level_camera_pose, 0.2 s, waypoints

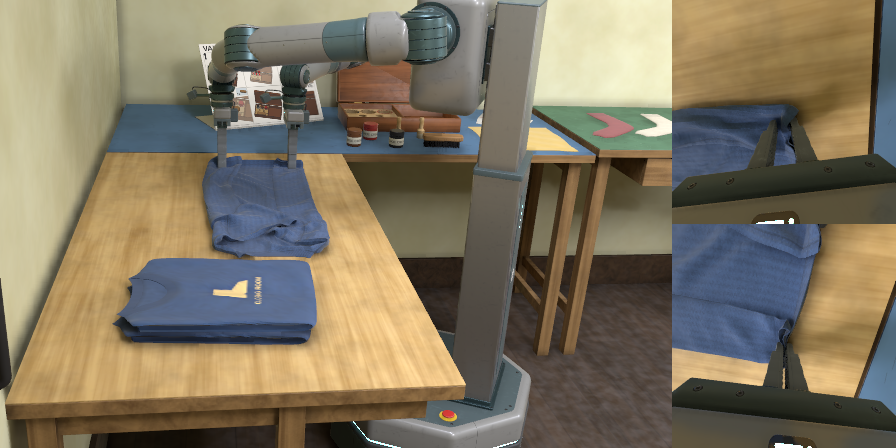R -94 694 2205, 0 100 -5, -14 5 99, 5. L -295 695 2184, 1 100 -10, -14 10 98, 25. Base. Camera 710, 2 37 93, 100 -5 0
R477674801500600495486505599005 L426674796501600490486510598025 B500500500

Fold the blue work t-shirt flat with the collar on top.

R477674801500600495486505599000 L426675795502599487486513598020
